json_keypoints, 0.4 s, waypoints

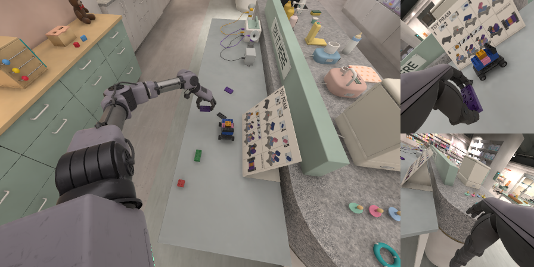R 411 -301 190, 11 24 -96, 94 30 18, 96, tips 15 -12 123, 26 105 124, 5 106 125, -16 106 122, -40 102 103. L 440 619 112, 0 1 -100, -91 41 0, 58, tips 15 -10 124, 24 -83 125, 5 -83 125, -12 -41 58, -27 -38 54. Base. Head 68 57. Camera 186 65 770, 20 50 -84, 93 -37 0
{"right": {"points": [398.2, -330.0, 306.2, 356.6, -318.6, 180.1, 465.2, -283.5, 200.8], "thumb": [15.0, -12.1, 123.1], "index": [25.9, 105.4, 124.4], "middle": [5.0, 106.3, 125.3], "ring": [-16.1, 106.2, 121.7], "little": [-39.7, 102.0, 103.2]}, "left": {"points": [439.6, 617.8, 232.1, 404.4, 634.6, 112.2, 475.0, 602.6, 112.1], "thumb": [14.6, -10.3, 124.4], "index": [23.7, -82.8, 125.5], "middle": [5.0, -82.9, 125.3], "ring": [-11.5, -40.6, 58.3], "little": [-27.3, -38.3, 53.6]}, "base": [0.0, 0.0, 0.000], "head": [1.190, 0.998]}

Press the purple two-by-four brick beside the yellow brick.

{"right": {"points": [398.8, -330.4, 306.6, 356.8, -319.1, 180.7, 465.6, -284.3, 200.9]}, "left": {"points": [503.4, 548.2, 240.4, 475.3, 561.5, 120.4, 532.6, 536.1, 120.5], "thumb": [17.7, -43.5, 118.3], "index": [22.8, -65.6, 123.5], "middle": [5.0, -65.8, 121.3], "ring": [-11.5, -41.2, 57.2], "little": [-27.2, -39.0, 51.9]}, "base": [-0.5, 0.8, 0.000]}
